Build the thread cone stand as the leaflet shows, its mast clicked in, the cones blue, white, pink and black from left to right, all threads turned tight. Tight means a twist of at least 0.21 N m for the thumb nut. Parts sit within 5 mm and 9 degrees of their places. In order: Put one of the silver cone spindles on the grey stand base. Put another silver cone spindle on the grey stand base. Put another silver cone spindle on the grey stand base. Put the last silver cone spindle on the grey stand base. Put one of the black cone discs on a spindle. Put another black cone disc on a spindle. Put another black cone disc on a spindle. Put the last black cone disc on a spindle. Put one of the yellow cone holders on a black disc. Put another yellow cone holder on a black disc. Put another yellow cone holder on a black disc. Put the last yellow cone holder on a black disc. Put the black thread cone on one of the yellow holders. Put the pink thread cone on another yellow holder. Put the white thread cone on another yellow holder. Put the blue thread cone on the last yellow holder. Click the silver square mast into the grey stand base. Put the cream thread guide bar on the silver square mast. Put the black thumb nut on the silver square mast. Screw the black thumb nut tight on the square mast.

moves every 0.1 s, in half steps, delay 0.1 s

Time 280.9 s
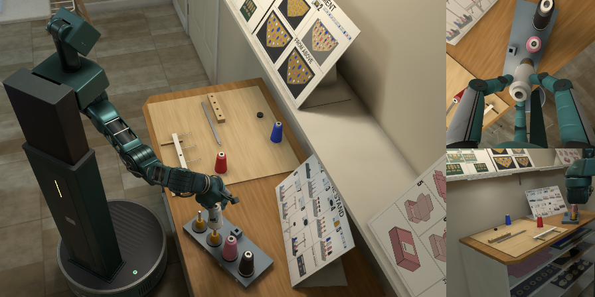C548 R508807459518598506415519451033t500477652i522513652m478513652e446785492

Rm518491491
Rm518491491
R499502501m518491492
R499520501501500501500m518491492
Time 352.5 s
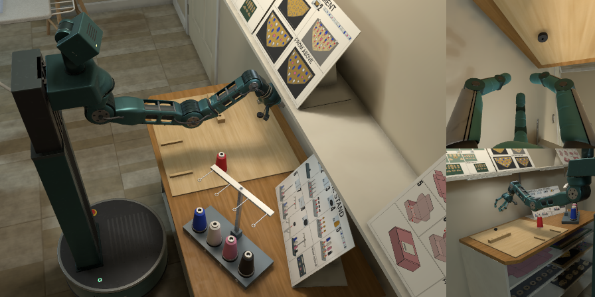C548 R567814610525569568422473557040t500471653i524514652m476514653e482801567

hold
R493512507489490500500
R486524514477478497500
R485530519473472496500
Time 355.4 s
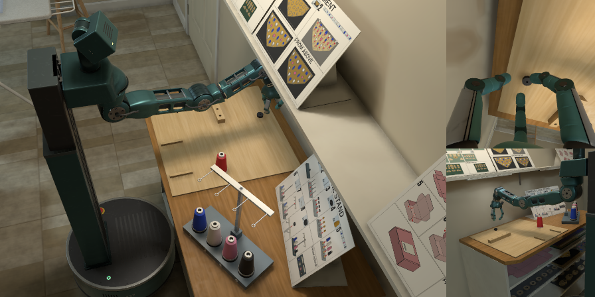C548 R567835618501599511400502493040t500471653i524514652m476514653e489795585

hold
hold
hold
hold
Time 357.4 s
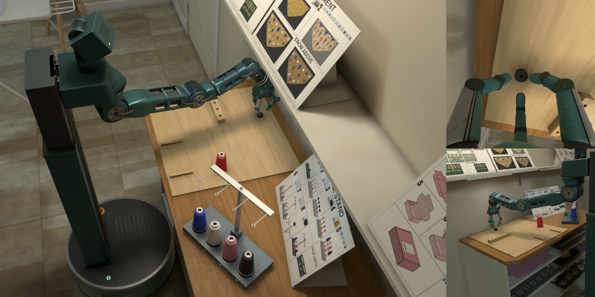C548 R558845626500600500400500492040t500471653i524514652m476514653e484798592

R500544497
R499542499
R500526500
R500508500
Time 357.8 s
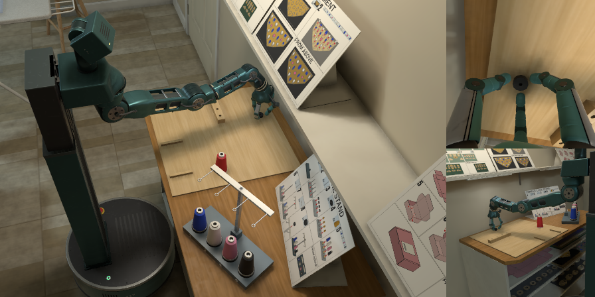C548 R557853626499600500400499492040t500471653i524514652m476514653e483801591

hold
Rt500504500i498499500m503498500
Rt500509500i493496500m508496500
Rt500502499i498499499m503498499
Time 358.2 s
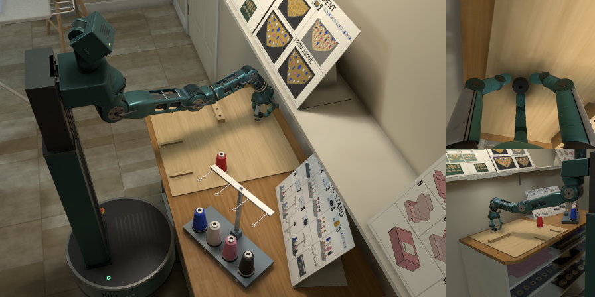C548 R557854626500600500400500492036t500474653i523513652m477513653e483801591

Rt500506498i492496497m508496497
Rt500505500i497498500m504498500
Rt500504501m500500501
Rt500501499i498499499m503498499
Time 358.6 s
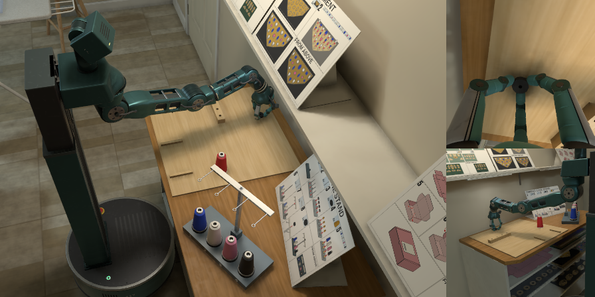C548 R557854626500600500400500492026t500479652i519511652m482510652e483801591

Rt500505496i492495495m509495495
R500498500t500509495i488493493m513493493
R500480500
R500458500i490494495
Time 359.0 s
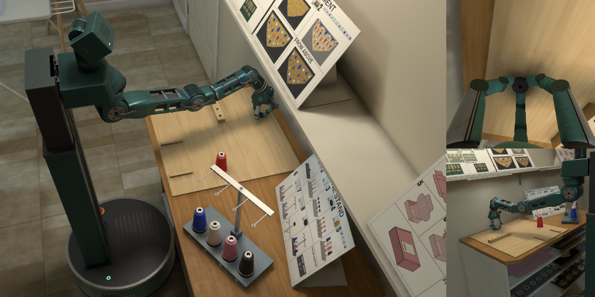C548 R557853626499600500400499492024t500479652i517510651m483510651e483801591

R500448500t500509496
R500450500
R500468500
hold
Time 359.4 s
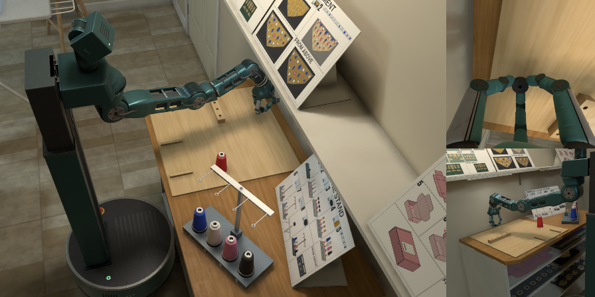C548 R557844626500600501400500492024t500479652i517510651m483510651e484799592

hold
hold
R504498482499504499500
R508498460499508499500
R515498433497514500500
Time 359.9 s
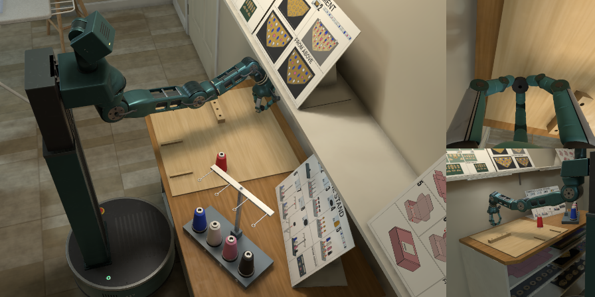C548 R558843623500600500400500493024t500479652i517510651m483510651e484800590

R519498412497518500500
R519496398499520499500
R513496395499522499500
R507494392497522500500
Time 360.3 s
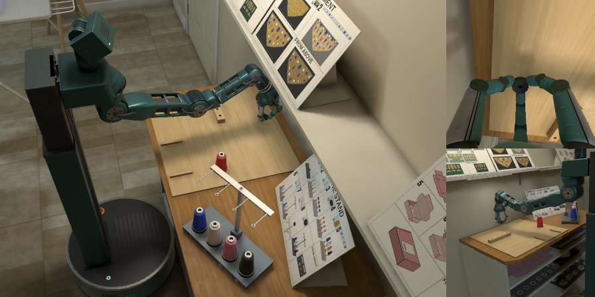C548 R561842608501600499400501504024t500479652i517510651m483510651e486805583

R502496392497522500500
R494498391497522500500
R490496393497524500500
R485496393497524500500
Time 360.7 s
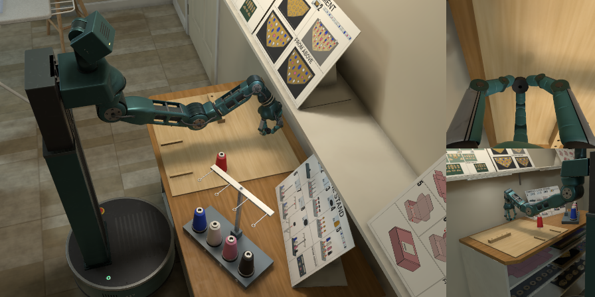C548 R562841585501600497402502520024t500479652i517510651m483510651e487812573

R477496394497524500500
R470498396497524500500
R466496397499524501500
R461498400500524500500
